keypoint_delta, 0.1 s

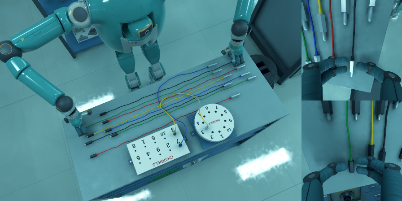R -424 1110 300, 3 98 -19, 39 -19 -90, 18, tips 0 -18 130, 12 17 131, -12 17 131. L 372 1109 661, 12 98 -14, -37 17 91, 18, tips 0 18 129, 12 -17 131, -12 -17 130. Base. Camera 1121, -7 93 37, 100 7 0

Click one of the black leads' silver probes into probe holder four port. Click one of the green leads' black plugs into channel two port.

R500511501500500498500500498t500500500i500501500m500500500 L500511501502500494498500502t500500500i500500500m500500500 B500500500
